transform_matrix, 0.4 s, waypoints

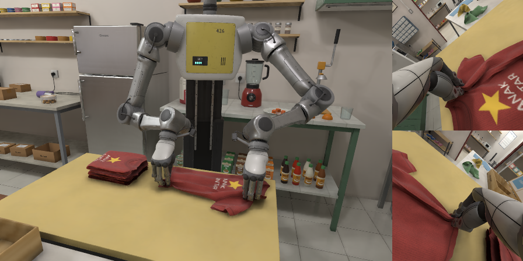R 479 -187 23, -2 1 -100, 94 -34 -2, 0, tips 17 39 135, 25 54 136, 6 56 135, -11 51 132. L 582 88 26, -1 1 -100, -94 33 2, 0, tips 17 -41 135, 27 -54 136, 7 -55 135, -11 -51 132. Base. Camera 1266 -140 472, -95 7 -31, 7 100 2
right matrix: 0.336 0.942 -0.019 0.479 0.942 -0.336 0.006 -0.187 -0.001 -0.020 -1.000 0.023; gripper: 0.000; thumb: 0.017 0.039 0.135; index: 0.025 0.054 0.136; middle: 0.006 0.056 0.135; ring: -0.011 0.051 0.132
left matrix: -0.334 -0.942 -0.014 0.582 -0.943 0.334 0.009 0.088 -0.003 0.016 -1.000 0.026; gripper: 0.000; thumb: 0.017 -0.041 0.135; index: 0.027 -0.054 0.136; middle: 0.007 -0.055 0.135; ring: -0.011 -0.051 0.132
base: 0.000 0.000 0.000

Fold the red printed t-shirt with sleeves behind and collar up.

right matrix: 0.336 0.941 -0.046 0.476 0.942 -0.336 0.016 -0.188 -0.001 -0.049 -0.999 0.040; thumb: 0.021 0.074 0.118; index: 0.020 0.034 0.127; middle: 0.006 0.047 0.130
left matrix: -0.335 -0.941 -0.046 0.579 -0.942 0.334 0.017 0.092 -0.001 0.049 -0.999 0.049; thumb: 0.021 -0.076 0.119; index: 0.020 -0.035 0.127; middle: 0.005 -0.044 0.130
